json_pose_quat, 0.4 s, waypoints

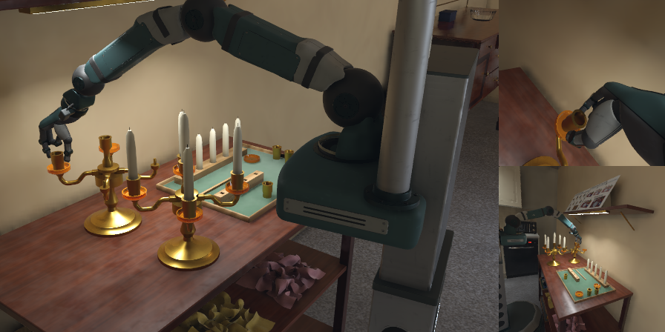R 804 32 971, 0 1 -100, 100 2 0, 26, tips 15 18 124, 15 75 125, 7 44 74. Base. Camera -178 981 1503, 38 -83 -40, -90 -43 2
{"arm": {"position": [0.804, 0.032, 0.971], "rotation": [0.003, -0.702, -0.712, -0.001], "gripper": 0.026, "thumb": [0.015, 0.018, 0.124], "index": [0.015, 0.075, 0.125], "middle": [0.007, 0.044, 0.074]}, "base": [0.000, 0.000, 0.000]}

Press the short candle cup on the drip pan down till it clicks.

{"arm": {"position": [0.802, 0.034, 0.974], "rotation": [-0.001, -0.700, -0.714, 0.000], "gripper": 0.017, "thumb": [0.015, 0.025, 0.124], "index": [0.015, 0.069, 0.125]}, "base": [0.000, 0.000, 0.001]}
